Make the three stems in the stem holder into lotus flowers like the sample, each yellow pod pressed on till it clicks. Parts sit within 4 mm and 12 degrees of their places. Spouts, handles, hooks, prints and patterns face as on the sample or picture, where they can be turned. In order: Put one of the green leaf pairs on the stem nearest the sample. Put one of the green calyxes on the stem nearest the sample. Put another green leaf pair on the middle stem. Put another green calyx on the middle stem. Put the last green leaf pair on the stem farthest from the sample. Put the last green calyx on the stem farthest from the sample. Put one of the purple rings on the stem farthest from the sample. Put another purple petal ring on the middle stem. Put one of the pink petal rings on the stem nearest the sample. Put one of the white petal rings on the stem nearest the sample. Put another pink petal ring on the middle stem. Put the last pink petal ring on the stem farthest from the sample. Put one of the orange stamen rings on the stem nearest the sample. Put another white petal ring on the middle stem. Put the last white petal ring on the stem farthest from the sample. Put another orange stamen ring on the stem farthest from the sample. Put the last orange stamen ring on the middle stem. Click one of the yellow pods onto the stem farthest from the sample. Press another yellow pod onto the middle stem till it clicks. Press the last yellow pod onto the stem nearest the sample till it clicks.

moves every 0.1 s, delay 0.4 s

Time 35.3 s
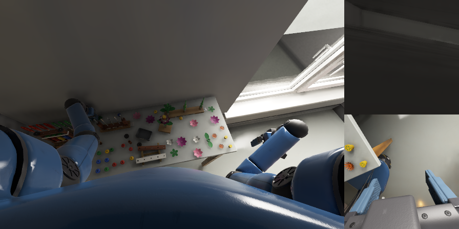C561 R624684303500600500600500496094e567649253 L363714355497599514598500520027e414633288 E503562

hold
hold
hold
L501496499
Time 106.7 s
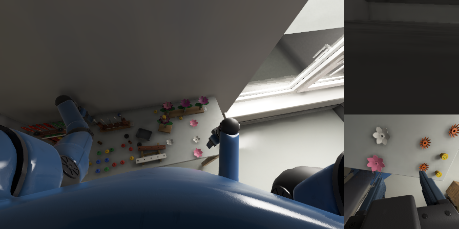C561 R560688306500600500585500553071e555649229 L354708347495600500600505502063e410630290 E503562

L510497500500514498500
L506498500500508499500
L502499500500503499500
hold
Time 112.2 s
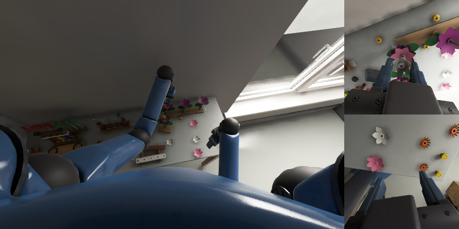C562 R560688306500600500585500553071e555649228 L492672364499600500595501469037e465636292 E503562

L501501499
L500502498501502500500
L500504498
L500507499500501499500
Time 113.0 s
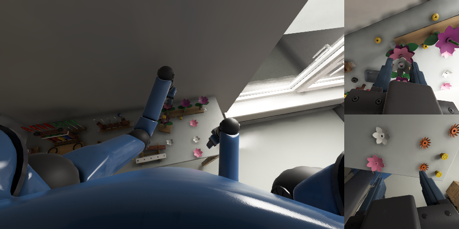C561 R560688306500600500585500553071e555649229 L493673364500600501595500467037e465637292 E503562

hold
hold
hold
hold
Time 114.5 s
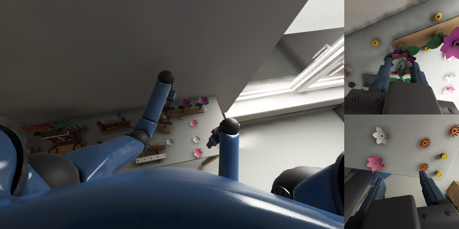C561 R560688306500600500585500553071e555649229 L493680364500600500594500466048e465637291 E503562

L504484498
L514479495500497500500
L529482490500493500500
L539496486500491500500
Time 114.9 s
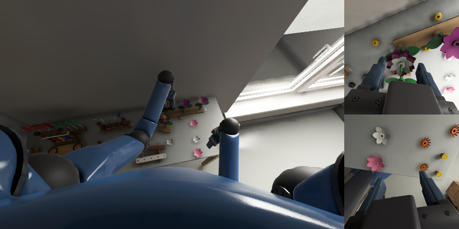C561 R560688306500600500585500553071e555649229 L493680364500600500594500467064e465637291 E503562

L542515485500490500500
L540529486500490500500
L537534487500491500500
L535537488500491500500
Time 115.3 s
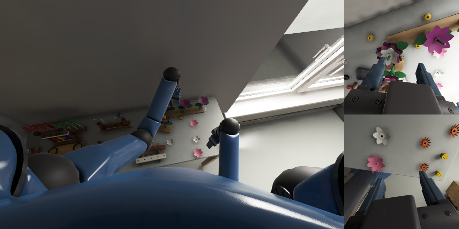C561 R560688306500600500585500553071e555649229 L505673360500600500597500476064e470636291 E503562

L534539488500490500500
L533538488500490499500
L531535489500491499500
L526530491501493499500
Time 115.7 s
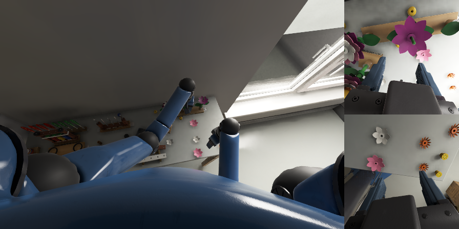C561 R560688306500600500585500553071e555649229 L520685355500600500599500488064e475636289 E503562

L519521494501495499500
L511512496500497499500
L505504498
hold
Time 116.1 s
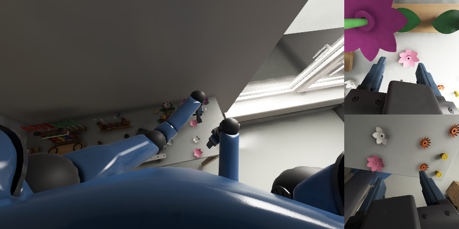C561 R560688306500600500585500553071e555649229 L534702350500600500600500503064e482632289 E503562

L500499500500500500500
L499500500
hold
L500506500
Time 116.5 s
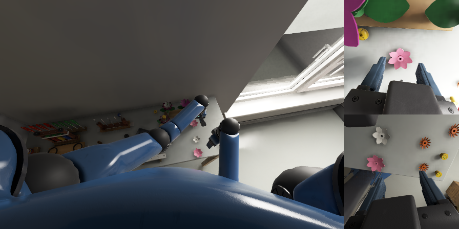C561 R560688306500600500585500553071e555649229 L538706349500600500600500507064e486630290 E503562

L499517499
L499521499
L500515500
L500508500
hold
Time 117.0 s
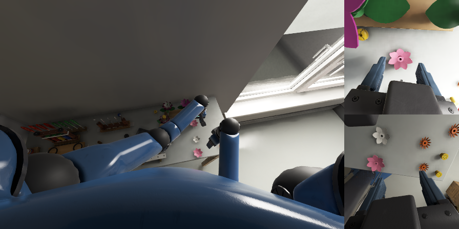C561 R560688306500600500585500553071e555649229 L538707349500600500600500507064e487630291 E503562

hold
hold
hold
L500500500500500500488
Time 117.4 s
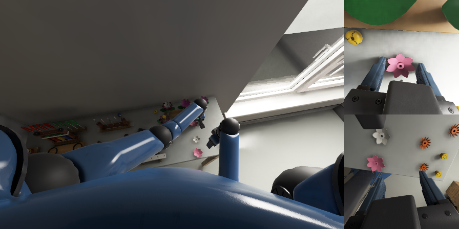C562 R560688306500600500585500553071e555649229 L538714348500600500600500507064e488627292 E503562

hold
hold
hold
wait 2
L500494501
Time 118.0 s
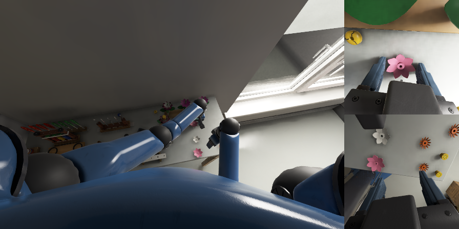C561 R560688306500600500585500553071e555649229 L538714348500600500600500507059e488627292 E503562

L499483501500499500500
L498469503500498500500
L496458505500497500500
L494451508500497500500
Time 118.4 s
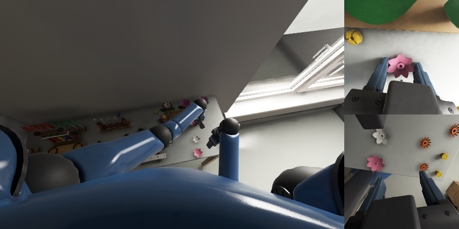C562 R560688306500600500585500553071e555649228 L538713349500600500600500507052e488628292 E503562

L491450510500496501500
L488451516500496501500
L485454522500496500500
L481462526499496500500
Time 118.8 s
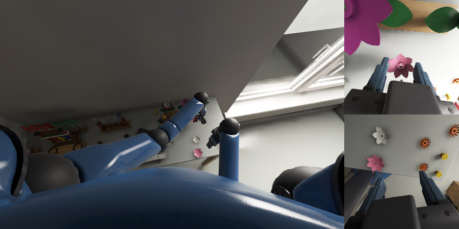C561 R560688306500600500585500553071e555649229 L536696351501600501599499511052e485631290 E503562

L477473531499497500500
L478484529500497501500
L484492522
L490497514500499500500
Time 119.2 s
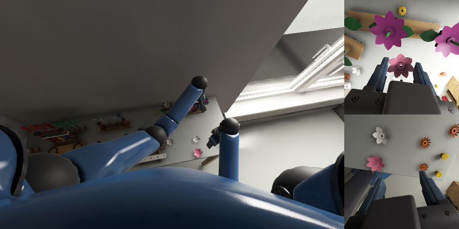C561 R560688306500600500585500553071e555649229 L531678358500600501599499516052e483630293 E503562

hold
hold
hold
L500500500
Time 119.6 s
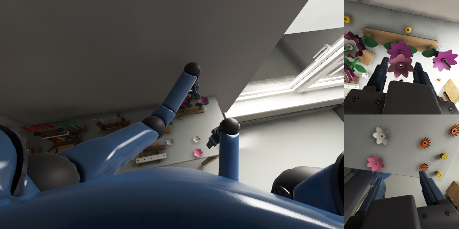C562 R560688306500600500585500553071e555649228 L523672369500600500598500520052e482625301 E503562

hold
L500503500
L500507500500501500500
L499510500
L499509501
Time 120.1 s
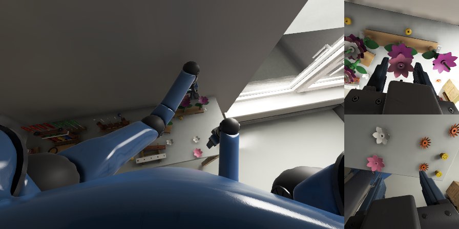C561 R560688306500600500585500553071e555649229 L522672370500600500598500520052e481624302 E503562

L499511501
L500517500
L500518499
L500513499
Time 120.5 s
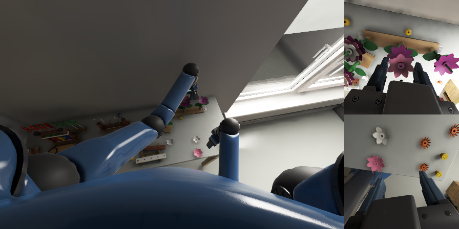C561 R560688306500600500585500553071e555649229 L522675370500600500598500519052e481624302 E503562

L500507500
hold
hold
hold
